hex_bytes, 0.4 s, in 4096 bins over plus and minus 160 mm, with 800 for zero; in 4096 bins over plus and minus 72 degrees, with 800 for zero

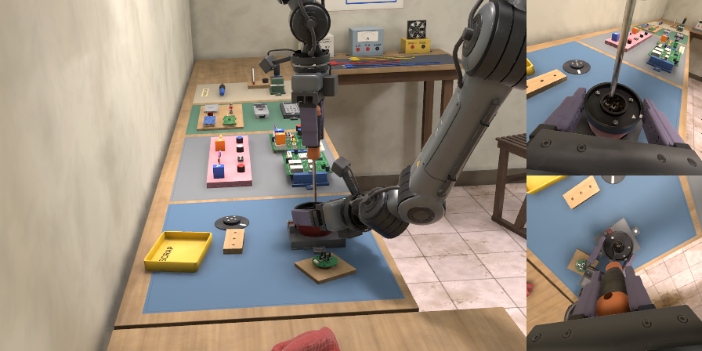R 80 331 1147, 2 100 0, 33 -1 95, 33. L 87 486 1154, -48 32 82, 86 0 51, 81. Base. Camera 544, -1 33 94, 100 4 0

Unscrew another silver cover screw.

7528038088207F2D72CA58008008008008008003BF800800800
